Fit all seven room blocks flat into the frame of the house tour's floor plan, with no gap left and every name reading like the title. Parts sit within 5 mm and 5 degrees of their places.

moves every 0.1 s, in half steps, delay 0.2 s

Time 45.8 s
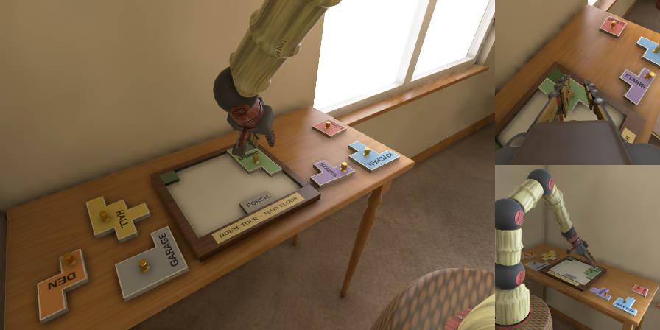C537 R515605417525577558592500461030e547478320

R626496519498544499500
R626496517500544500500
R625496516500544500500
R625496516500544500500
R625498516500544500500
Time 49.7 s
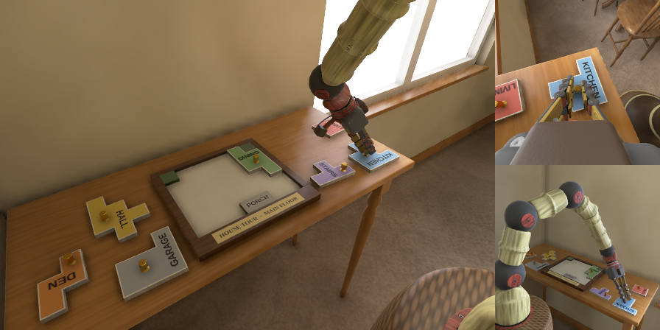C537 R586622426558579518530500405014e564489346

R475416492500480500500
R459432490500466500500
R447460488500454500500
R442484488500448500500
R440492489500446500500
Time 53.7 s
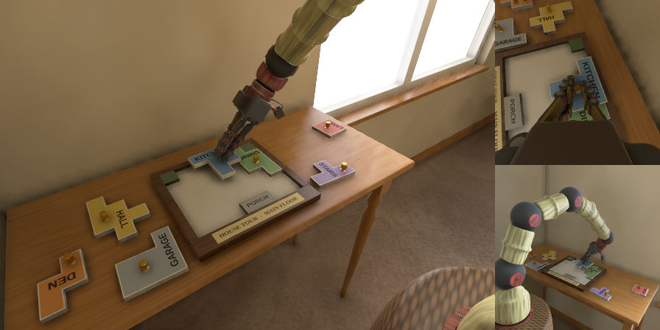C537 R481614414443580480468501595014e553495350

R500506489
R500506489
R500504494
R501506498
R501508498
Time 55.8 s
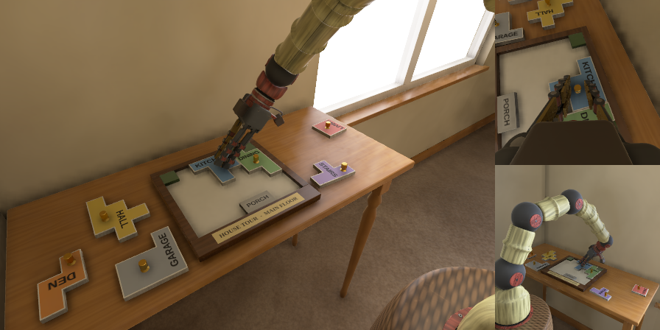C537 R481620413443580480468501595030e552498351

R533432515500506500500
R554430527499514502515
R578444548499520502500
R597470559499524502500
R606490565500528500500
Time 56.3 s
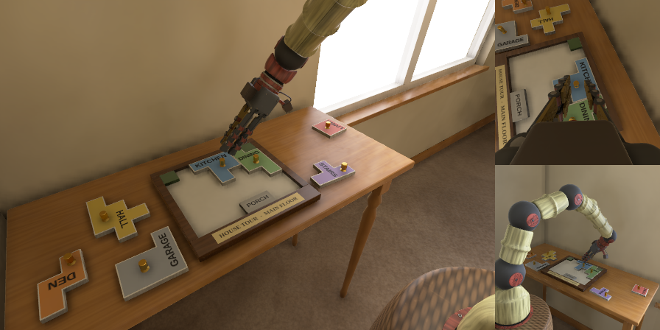C537 R490606418441579484475500597030e560490348

R608496565500528500500
R606496565500528500500
R608496565502530501500
R608496565502530501500
R608496564502528501500
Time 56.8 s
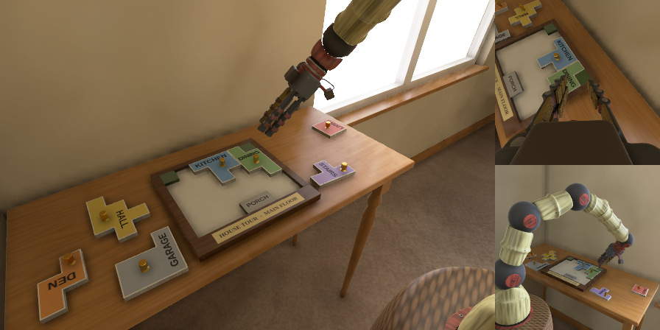C537 R518604436438579499500501600045e574490351

R608498565500528500500
R606498565500530500500
R606500563502530501500
R603506561502528501500
R589520554502524501500
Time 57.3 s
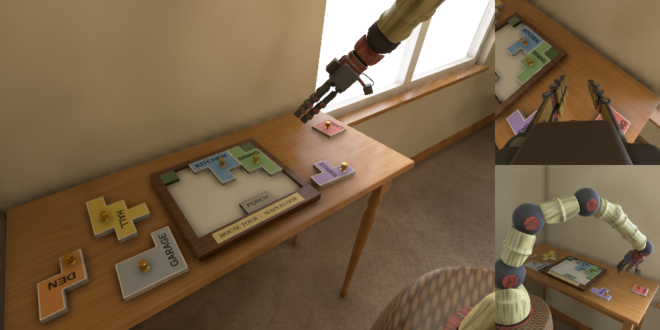C537 R547605454439578516527501596045e587493355

R571538543502520501500
R546550526503514499500
R523552513503508499500
R506542502
R501528496
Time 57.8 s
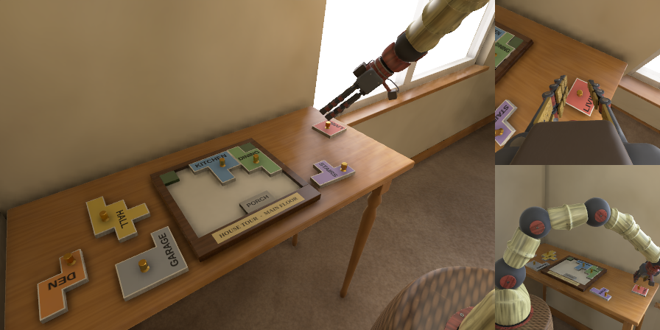C537 R567614466442577527543501590045e594502361

R501510498
hold
hold
hold
R495502496500500500482
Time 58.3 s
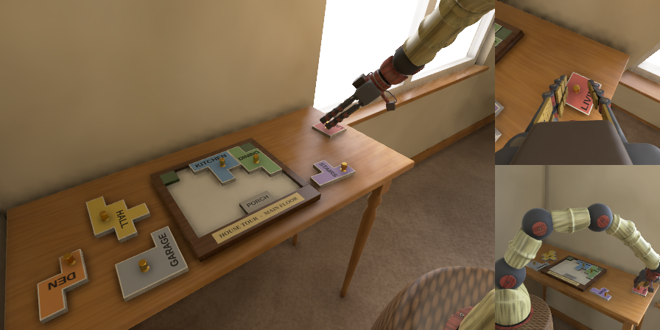C537 R567620467443577528544500590045e595504363

R493508495500500500460
R496510494500500500460
R498506495500500500460
R500500496500500500460
R499498497500500500462
R501496498
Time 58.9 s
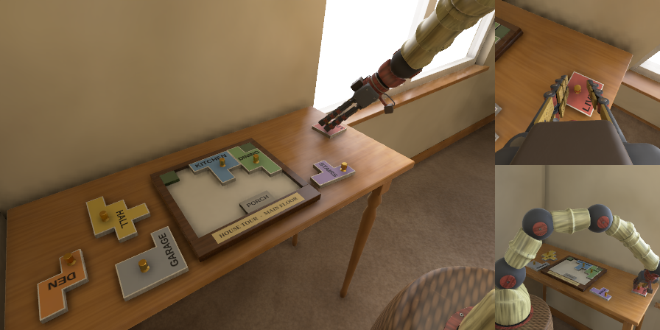C537 R566622466443577528544500590034e594505363

hold
hold
hold
hold
hold
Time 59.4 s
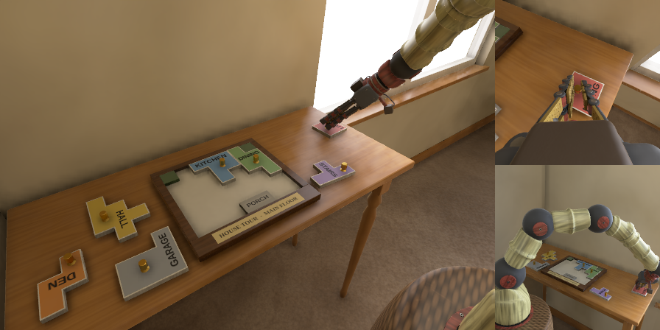C537 R566622466443577528544500590015e594506363

R499474497
R498448495500502500500
R490422481500510500500
R478412463500522500500
R461430440500536500500
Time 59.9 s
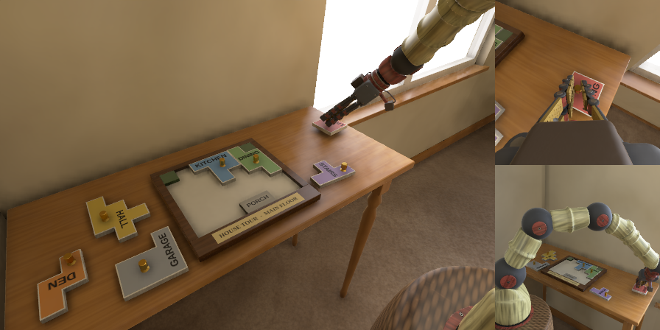C537 R566616466443577529545500589014e593499359

R449458422500548500500
R442484413500552500500
R443492414499554502500
R445498414497554501500
R445498414497552501500e456472421
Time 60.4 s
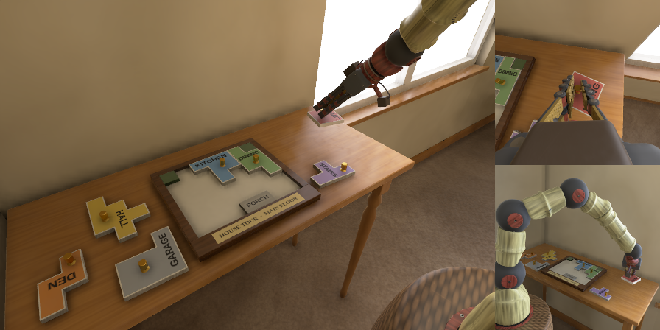C537 R554604448459577549577499564014e581481331

R445496414497552501500
R444498412497554501500
R443498414500554500500
R443498414500552500500
R443498416497552501500
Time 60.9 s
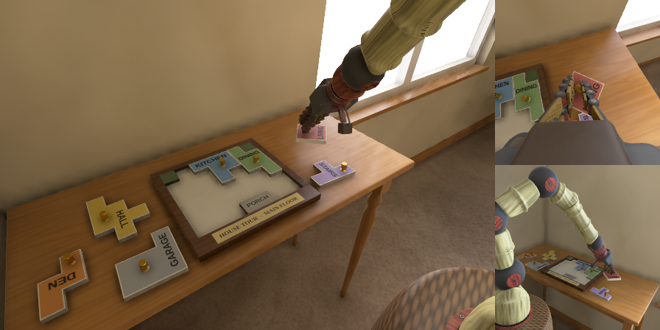C537 R539604425488577562598500518014e571477310

R444500418497554501500
R443506420498552499500
R446512423500550500500
R456526436499542502500
R467536453499532502500
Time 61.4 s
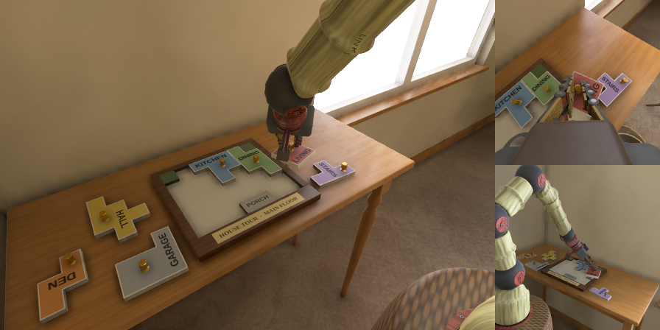C537 R524605403520577561595499470014e557476307

R482540476497518501500
R492534493
R500518500
Re514534486
R502496501
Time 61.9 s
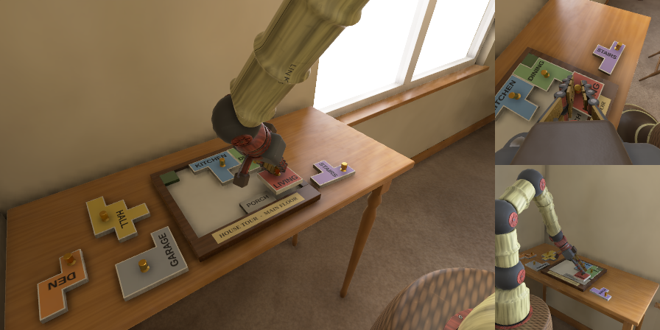C537 R517614394532577555587499451014e547481310

hold
R501498503
R502502505
R505504508
R506504507502502501500
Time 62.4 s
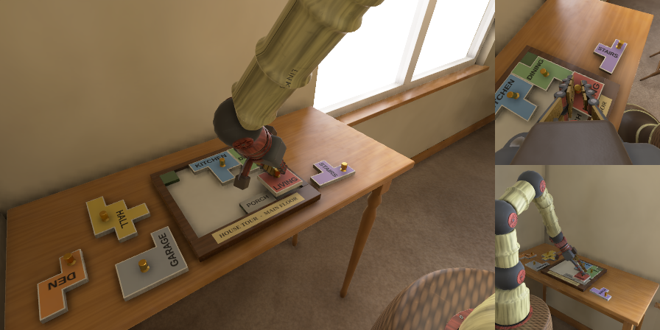C537 R517614394531577555587500451014e548482310

R503500503
R501502498
R501504498
R503508499
R502508501
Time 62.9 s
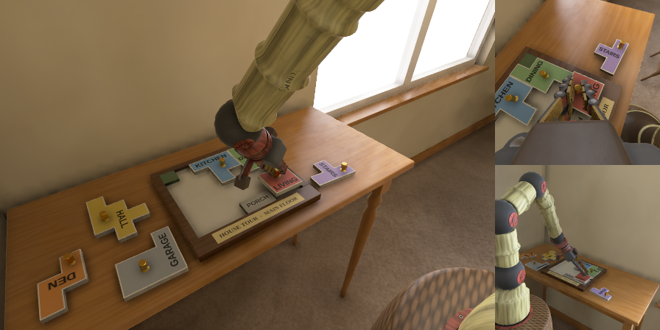C537 R518616395531577555587500450014e547483311

R503510499
R503510499
R503506499
R503500499
hold
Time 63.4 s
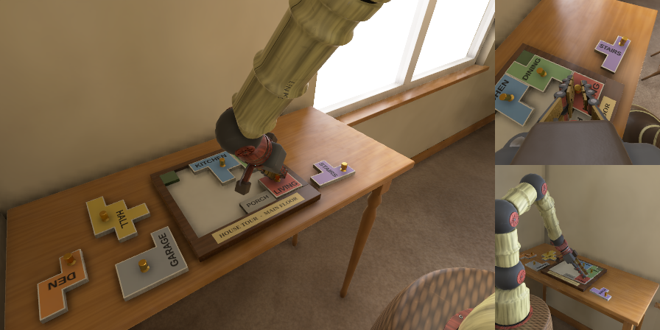C537 R518619396532577555587500450014e546485312

hold
hold
hold
R504498501
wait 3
R502498501500500500516
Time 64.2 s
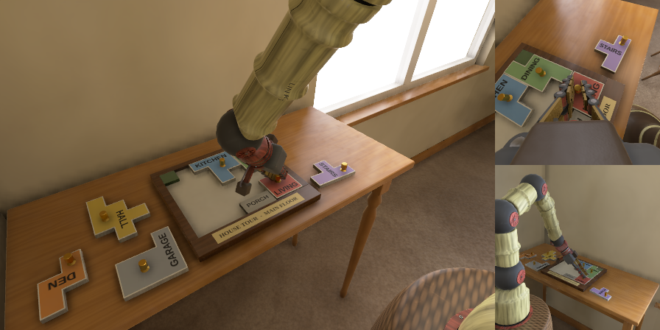C537 R518620396531577555587500450014e546485312

hold
hold
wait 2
R503498499
hold
hold
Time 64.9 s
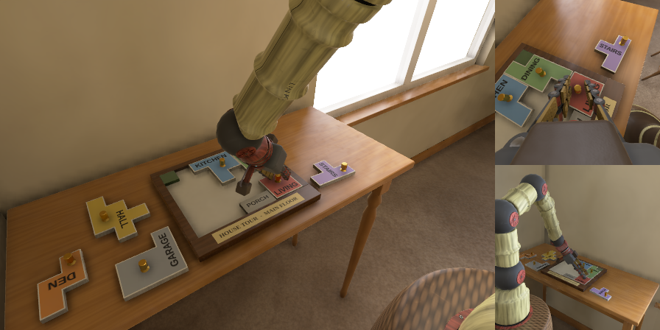C537 R518620396531577555587500450030e546485312

hold
R500480496
R500460494
R516438498
R543430506498504499514
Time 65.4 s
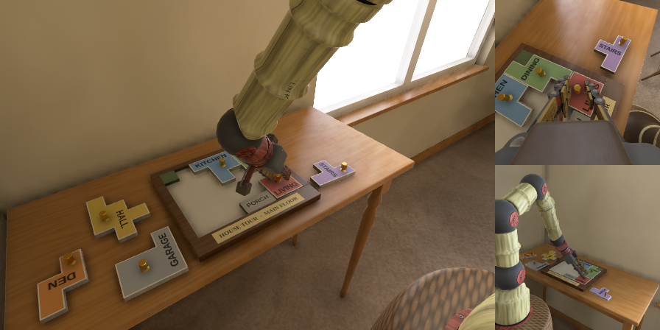C537 R518617395531577555587500451030e547483311

R573442522497506501500
R599468532497508501500
R611486535497510501500
R611494535497510501500
R609504534497510501500
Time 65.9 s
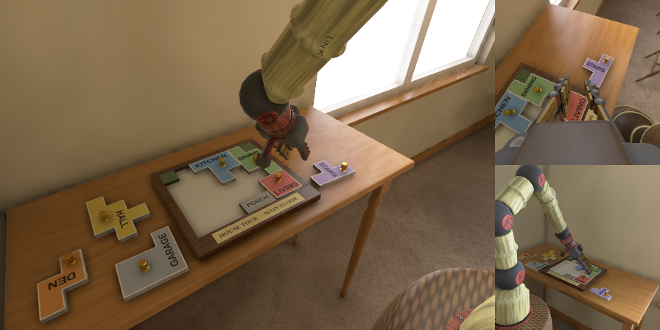C537 R535605400533578553585500447033e560474308

R604514532497510501500
R587528525498508499500
R566542519500506500500
R541550511500504500500
R519546505
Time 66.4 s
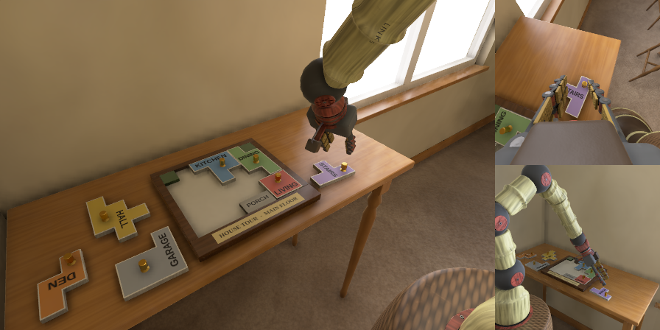C537 R559608407535581548580500441044e566474312

R507538498
R501526496
Re508544475
R501500498
hold
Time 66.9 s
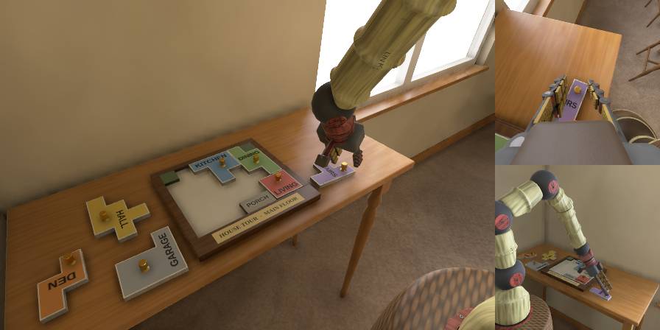C537 R565620409536581547579500439044e565480318

R501498498
hold
hold
R499496497
hold
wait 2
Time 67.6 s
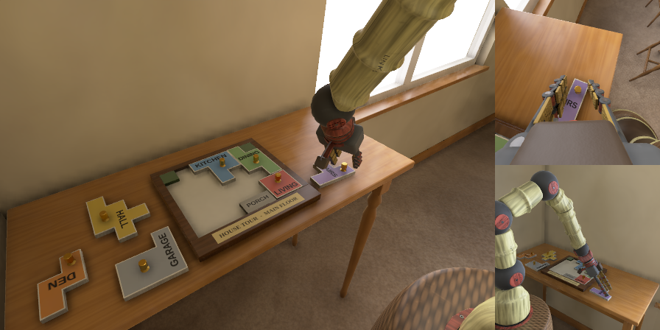C537 R565620409536581547579500439044e565480318

R499502497500500500482
R499506497500500500460
R499506497500500500460
R499504497500500500460
hold
R501498498502500501460
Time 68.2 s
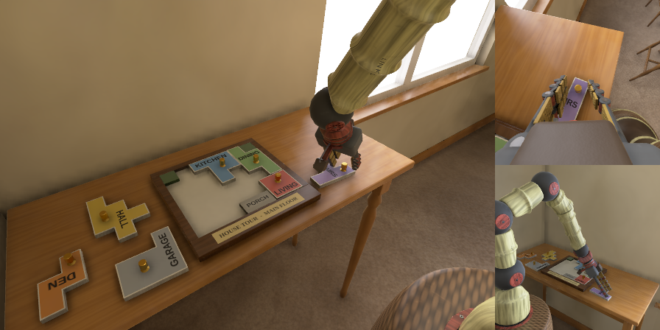C537 R564622409536581547579500439043e565481319

R501498498502500501462
hold
R500496500
hold
hold
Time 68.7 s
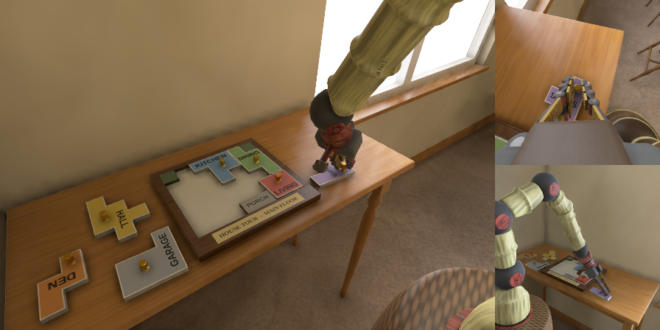C537 R564622409536580547579500439015e565482319

hold
hold
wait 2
R501494496
hold
R501496498
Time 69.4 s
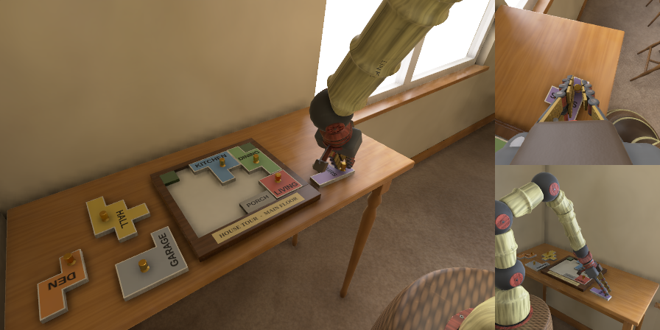C537 R564622409536580547579500439014e565482319

hold
R501494498
R501476498
R499456497
R487432495500494500500
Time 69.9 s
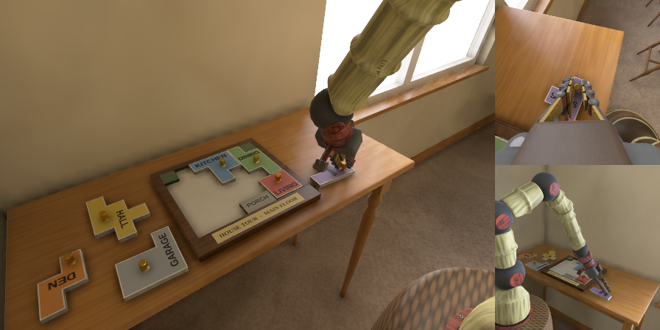C537 R564620409536580547579500439014e565481318

R468420494500484500500
R438432493498470499500
R413458492498456499500
R400482491500450500500e496492477
R400490491500448500500e494500483
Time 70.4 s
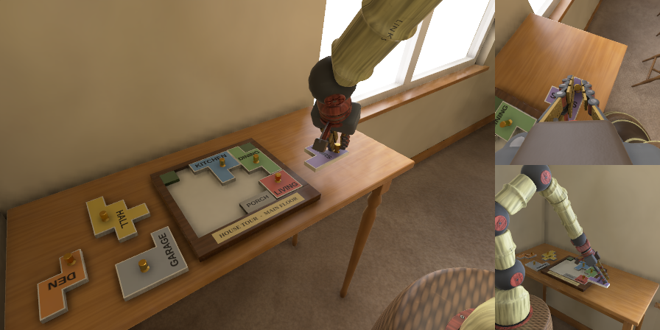C537 R555605408528581552588500453014e567472310

R400496491500448500500e493500491
R400496491499448502500e490500498
R400498491499448502500e488502504
R400498493499448502500e486502509
R400498491499448502500
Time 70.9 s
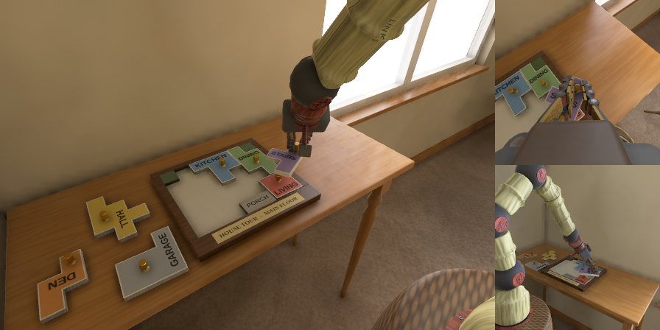C537 R525604406499581559600499503014e565470306

R400498491499448502500
R400498491499448502500
R400498493499448502500
R400498493501448503500
R402500492501448503500
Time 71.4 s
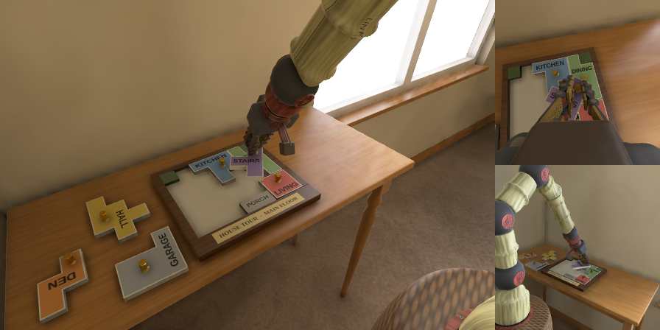C537 R498604405472581552588500547014e559470312

R406504493499450502500
R412514494499454502500
R429528496499462502500
R448536495499472502500e467538541
R472536494499484502500e474532533
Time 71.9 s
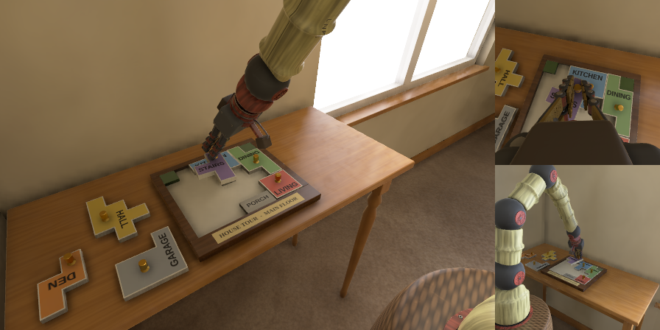C537 R474608404453581535561501579014e550473323

R491530496
R501516498
hold
hold
R500506494
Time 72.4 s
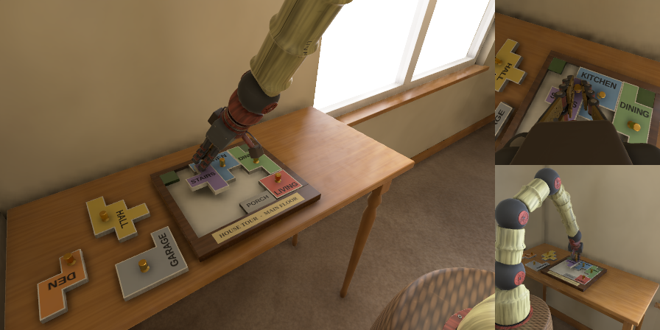C537 R471614403450581532555501583014e547478326

R499512491
R501510492
R501506496
R503508499
R503510499
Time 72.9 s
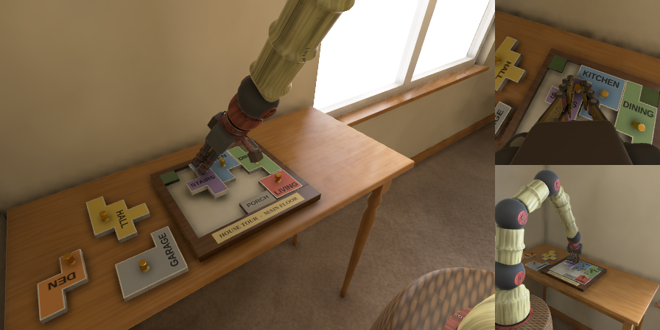C537 R470617402450581532555501583014e547481326

R503512499
R501510503
R502504501
hold
hold
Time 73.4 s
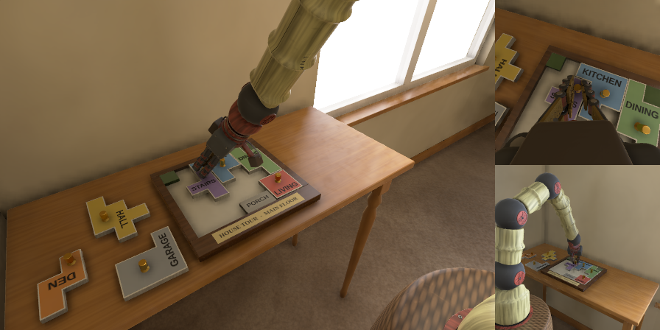C537 R470620403450581532555501583014e546483327

hold
hold
R501498498500500500516
hold
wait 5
R503498499
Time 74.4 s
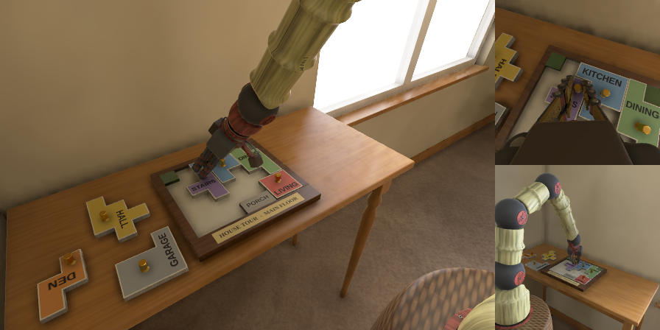C537 R470620403450581532555501583022e546483327

hold
hold
R506478496
R507456492502498501500
R493432478502488501500
R474426462502474501514
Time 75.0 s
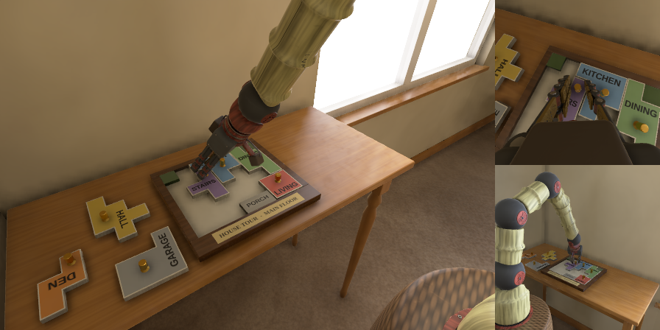C537 R471616402450580532555501584031e548480325

R450446446500462500500
R437470435500452500500
R433488429500446500500
R432494426501446503500
R432498426500446504500
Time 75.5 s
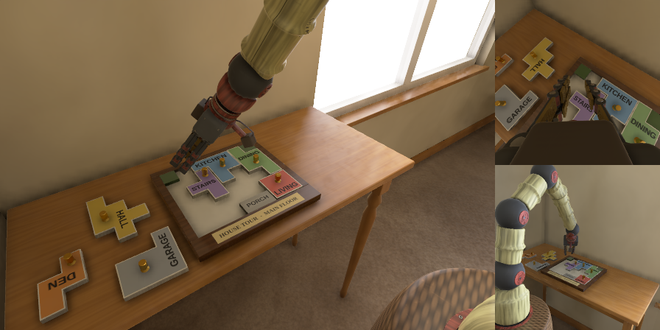C537 R458604388442580513522500597038e546473323

R432496426499446504500
R433496429499446502500
R431498428499446502500
R431498428499446502500e440532522
R431496428499446504500e439536519
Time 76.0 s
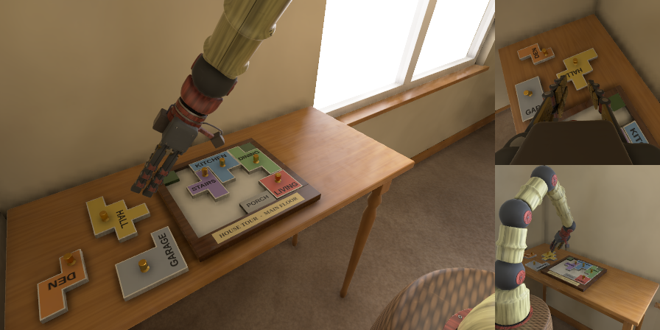C537 R440604369441579484474500597045e536478326

R431496428499446504500
R434502427499446504500
R433502429499448504500
R436508432499450502500
R444524440499456502500
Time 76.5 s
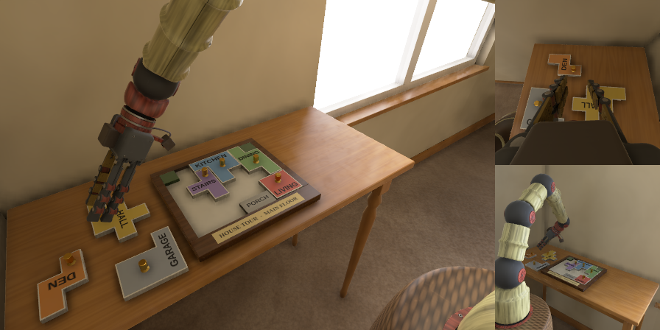C537 R421605350455578457431500572045e519488328

R453538450499464502500
R472548468497476501500
R487546484499488504500
R498538495499496504500
R503524499
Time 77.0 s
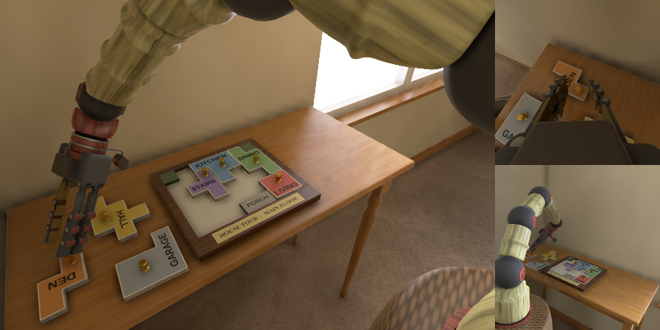C537 R409616339469578445413501549045e505503329

R504512500
hold
R502496501
hold
hold
hold
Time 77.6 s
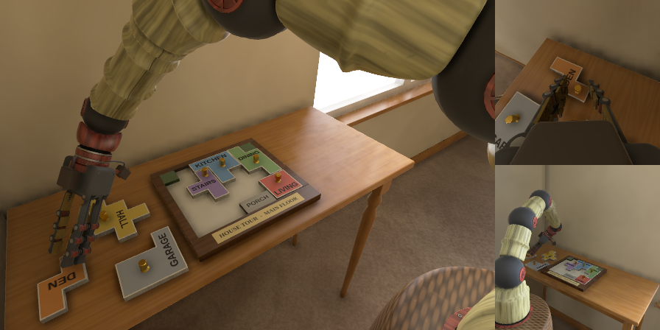C537 R409620339469577444413500549045e504506330

R504496501
hold
R504496501
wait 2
R503500499500500500482
R501504496500500500460
R501506496500500500460
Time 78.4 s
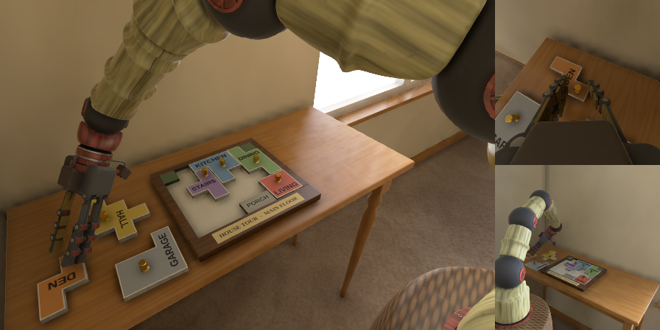C537 R410620339469577445413500549045e504506330

R501504498500500500460
R502500501500500500461
hold
hold
hold
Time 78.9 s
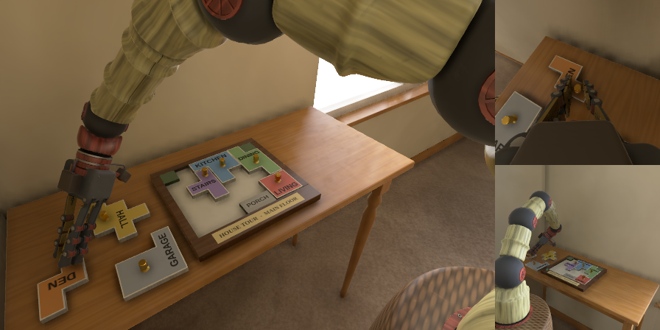C537 R409622339469577445413500549015e503507330

hold
hold
R503476499
R504452500500502500500
R509424505502510501500
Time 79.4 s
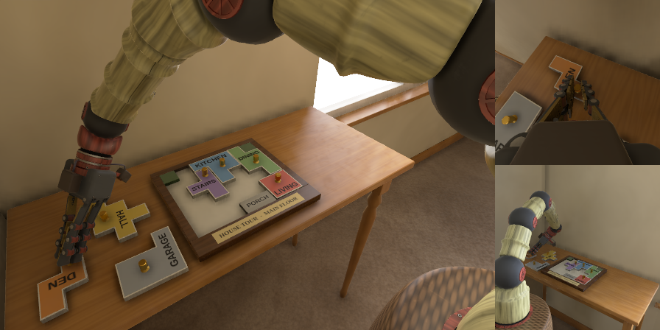C537 R409621339469577444413501549015e504506330

R517414511500520500500
R522430519500534500500
R527460525498546499500
R530486527498552499500
R530494527498552499500
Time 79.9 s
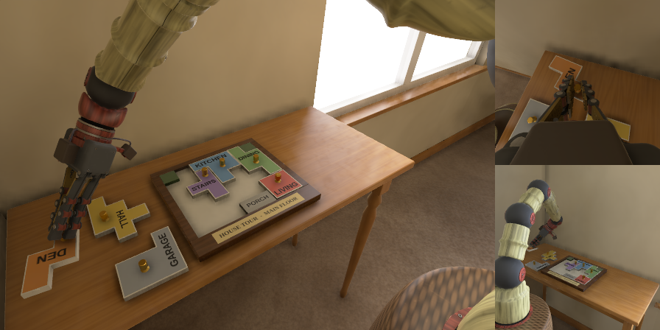C537 R413604343456578454428500569014e515490325

R530496527500552500500
R530494527500552500500
R531494525500552500500
R529496524500552500500
R528496526500552500500
